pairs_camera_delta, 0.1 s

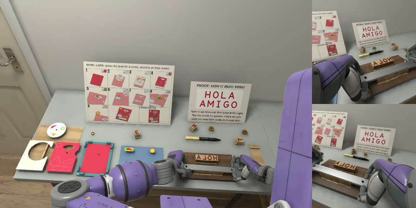R 319 282 920, -51 56 65, 5 -74 67, 9, tips 18 29 106, 18 63 108, 6 43 72, -10 40 64. L 122 267 920, 43 62 66, -5 74 -67, 10, tips 18 -29 106, 18 -63 108, 6 -44 72, -10 -40 63. Base. Camera 894, 5 -67 -74

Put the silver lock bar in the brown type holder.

R: position x=+0 y=-8 z=+0 grip=-9 thumb thumb_x=+0 thumb_y=+6 thumb_z=-2 index index_x=+1 index_y=-9 index_z=-3 middle middle_x=+0 middle_y=+0 middle_z=-3 ring ring_x=+0 ring_y=+0 ring_z=-3 | L: position x=+0 y=-8 z=+0 grip=-10 thumb thumb_x=+0 thumb_y=-7 thumb_z=-3 index index_x=+1 index_y=+9 index_z=-4 middle middle_x=+0 middle_y=+0 middle_z=-3 ring ring_x=+0 ring_y=+0 ring_z=-3
